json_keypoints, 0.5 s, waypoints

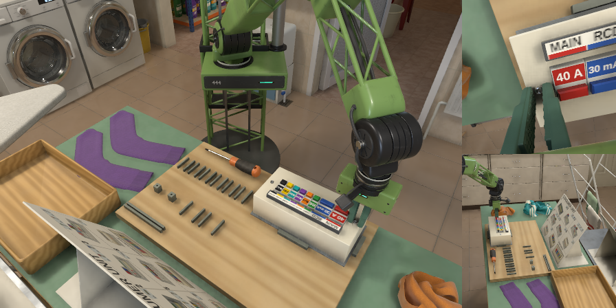R 951 307 92, 0 0 -100, -57 -82 0, 11. Base. Camera 1437 62 720, -75 -5 -66, -4 100 -3
{"arm": {"points": [950.9, 307.2, 212.2, 959.9, 319.6, 92.2, 941.9, 293.9, 92.3]}, "base": [0.0, 0.0, 0.000]}

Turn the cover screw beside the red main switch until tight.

{"arm": {"points": [952.9, 308.1, 211.6, 961.7, 311.7, 91.6, 943.4, 303.6, 91.6]}, "base": [-0.1, -0.2, 0.000]}
